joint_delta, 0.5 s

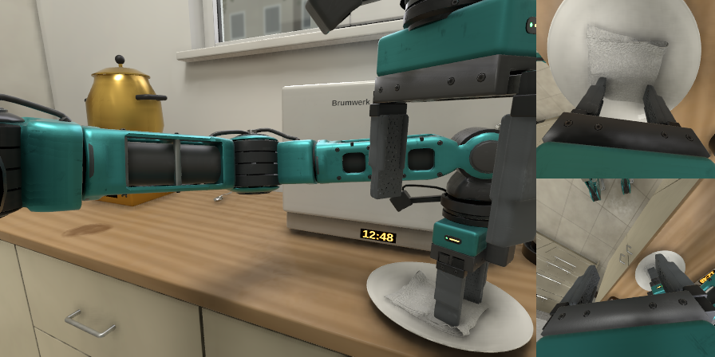R joints 117 3 -90 78 -64 96 -103, 405 61 215, 0 0 -100, 0 100 0, 94. L joints 81 22 -76 62 78 -95 -35, 579 151 21, 0 0 -100, 96 29 0, 63. Torso joints 138. Camera 217 -95 280, 32 92 -22, 94 -33 -2

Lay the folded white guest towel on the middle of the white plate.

L531509497509523476502501
